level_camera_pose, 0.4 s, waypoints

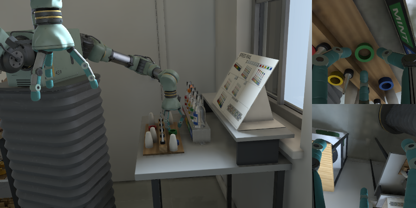R -246 116 640, 0 100 0, 34 0 94, 142, tips 0 -82 147, 71 41 147, -71 41 147. L 50 463 1253, 0 100 0, 100 0 -2, 55, tips 0 35 146, 30 -18 147, -31 -18 146. Base. Camera 516, -2 27 96, 100 7 0
R438529410500600500534500594142t500500500i500500500m500500500 L512616563500600500600500498055t500500500i500500500m500500500 B500500500

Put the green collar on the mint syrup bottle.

L513620563500600500600500498055i501499500
